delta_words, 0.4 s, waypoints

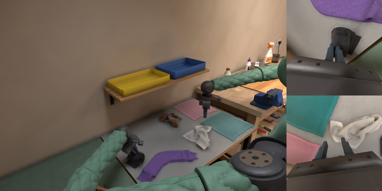R 393 723 1142, 0 100 0, -26 0 -97, 44. L -98 791 875, 25 91 32, -56 41 -72, 7. Camera 856, -3 43 90, 100 6 0

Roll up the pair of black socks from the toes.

R right 1 L left 19 near 36 tipaway 12 ccw 2 tipright 9 close 1
